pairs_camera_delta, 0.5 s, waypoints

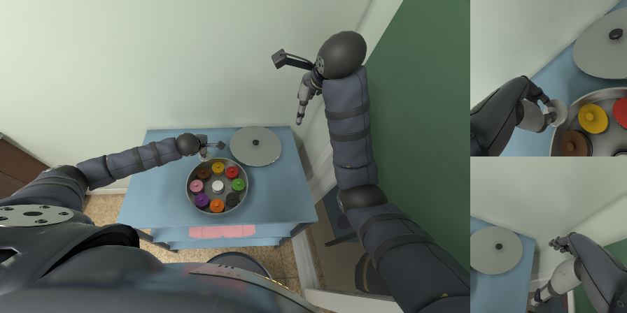R 194 -146 522, 0 57 82, 27 -79 55, 96, tips 15 -12 123, 21 106 124, 4 106 125, -13 107 122, -28 104 102. L -131 -13 764, 0 56 83, -1 83 -56, 0, tips 14 -36 124, 16 -58 125, 6 -44 65, -10 -40 58, -21 -40 53. Base. Camera 718, 0 -57 -82

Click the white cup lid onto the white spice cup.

R: position x=+0 y=+0 z=+0 | L: position x=+51 y=+92 z=-56 rotation rx=-0.3 ry=+0.0 rz=+0.0 thumb thumb_x=+5 thumb_y=-28 thumb_z=-13 index index_x=+6 index_y=+28 index_z=-14 middle middle_x=+0 middle_y=-1 middle_z=-3 ring ring_x=-1 ring_y=-1 ring_z=-1 little little_x=+0 little_y=-1 little_z=-2 | base forward=+0 left=+0 turn_left=+0.0
